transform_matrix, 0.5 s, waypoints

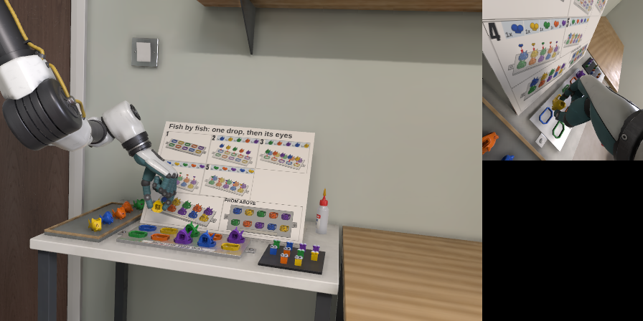R 287 -480 73, -7 7 -100, 13 -99 -7, 11, tips 15 29 124, 15 64 126, 7 45 63, -10 42 56, -22 41 51. Base. Camera -756 -734 336, 99 5 -13, 6 -100 6
matrix: 0.989 0.130 -0.066 0.287 0.134 -0.989 0.066 -0.480 -0.056 -0.074 -0.996 0.073; gripper: 0.011; thumb: 0.015 0.029 0.124; index: 0.015 0.064 0.126; middle: 0.007 0.045 0.063; ring: -0.010 0.042 0.056; little: -0.022 0.041 0.051
base: 0.000 0.000 0.000

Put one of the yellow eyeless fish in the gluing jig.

matrix: 0.984 -0.175 0.012 0.267 -0.175 -0.985 -0.002 -0.512 0.013 0.000 -1.000 0.048; gripper: 0.000; thumb: 0.017 0.041 0.121; index: 0.017 0.053 0.123; middle: 0.007 0.044 0.064; ring: -0.010 0.042 0.057; little: -0.021 0.040 0.051
